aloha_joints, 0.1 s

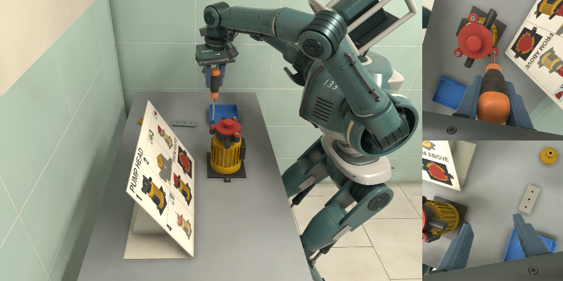R joints 98 77 -71 125 -85 90 30, 403 -286 280, 39 15 -91, 35 -94 0, 56. L joints 141 -9 -125 67 -24 80 150, 432 -86 344, 0 -7 -100, 100 10 -1, 29. Torso joints 323. Base. Camera 644 824 808, -18 -78 -59, -98 20 3
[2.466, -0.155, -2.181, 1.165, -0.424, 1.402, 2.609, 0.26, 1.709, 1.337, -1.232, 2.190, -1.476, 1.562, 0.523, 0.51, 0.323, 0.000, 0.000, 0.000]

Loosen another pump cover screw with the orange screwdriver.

[2.383, -0.120, -2.066, 1.136, -0.542, 1.472, 2.138, 0.00, 1.709, 1.337, -1.232, 2.192, -1.477, 1.562, 0.523, 0.51, 0.324, 0.000, 0.000, 0.000]
